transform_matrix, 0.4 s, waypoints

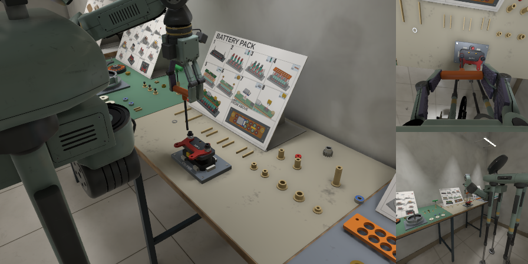R 504 123 222, 0 0 -100, 11 -99 0, 83. Base. Camera 86 -554 572, 48 71 -52, 81 -58 -5
matrix: 0.994 0.111 -0.001 0.504 0.111 -0.994 -0.003 0.123 -0.002 0.003 -1.000 0.222; gripper: 0.083
base: 0.000 0.000 0.000

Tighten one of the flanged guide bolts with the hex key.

matrix: 0.995 0.096 -0.002 0.509 0.096 -0.995 0.004 0.123 -0.002 -0.004 -1.000 0.222; gripper: 0.072
